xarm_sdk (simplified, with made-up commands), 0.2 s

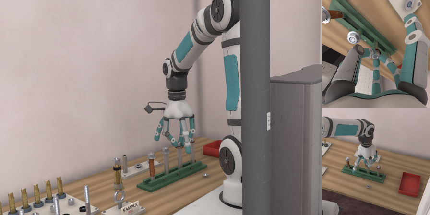R 431 -191 934, 1 0 -100, -28 -96 0, 15, tips 0 -15 145, 92 -30 144, 8 12 145, -9 13 146, -94 -31 143. Camera -417 850 1337, 65 -73 -20, -76 -65 -5
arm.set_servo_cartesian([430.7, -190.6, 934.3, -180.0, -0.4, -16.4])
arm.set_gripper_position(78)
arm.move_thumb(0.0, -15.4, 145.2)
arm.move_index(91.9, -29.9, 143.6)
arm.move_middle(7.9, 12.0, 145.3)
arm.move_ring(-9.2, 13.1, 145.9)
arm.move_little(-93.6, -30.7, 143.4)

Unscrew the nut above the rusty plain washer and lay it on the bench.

arm.set_servo_cartesian([429.7, -190.0, 935.1, -180.0, -0.1, 10.1])
arm.set_gripper_position(0)
arm.move_thumb(0.0, -5.2, 139.3)
arm.move_index(89.6, -29.6, 145.1)
arm.move_middle(3.9, 5.0, 141.3)
arm.move_ring(-3.5, 2.9, 139.6)
arm.move_little(-91.6, -30.3, 144.2)
